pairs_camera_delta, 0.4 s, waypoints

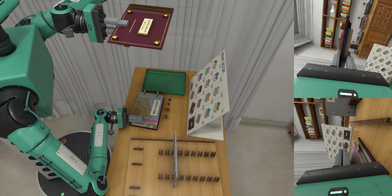R -35 111 1116, 100 4 -3, -2 77 64, 2. L -70 -222 661, 97 17 -15, 0 65 76, 19. Base. Camera 1014, -3 -63 -78

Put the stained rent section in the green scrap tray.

R: position x=-2 y=-19 z=-29 rotation rx=+7.4 ry=+1.2 rz=-1.3 grip=-2 | L: position x=-1 y=-1 z=-1 rotation rx=+0.2 ry=+0.8 rz=-0.7 grip=-19 | base forward=+0 left=+0 turn_left=+0.0
